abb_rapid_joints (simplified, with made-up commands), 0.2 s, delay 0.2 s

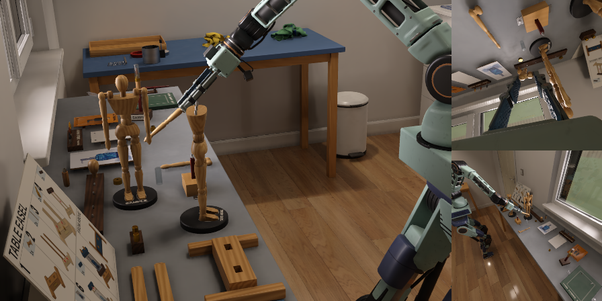R joints 52 44 -8 83 67 47 81, 548 -474 230, 72 2 -70, 3 100 5, 37. Torso joints 376. Base. Camera 758 1118 723, -18 -91 -37, -98 21 -5
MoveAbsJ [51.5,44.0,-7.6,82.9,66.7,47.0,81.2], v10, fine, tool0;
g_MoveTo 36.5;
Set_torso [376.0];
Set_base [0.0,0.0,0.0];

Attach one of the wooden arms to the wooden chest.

MoveAbsJ [33.3,40.9,-24.1,71.7,39.1,61.6,120.4], v400, fine, tool0;
g_MoveTo 26.7;
Set_base [0.0,0.1,0.0];
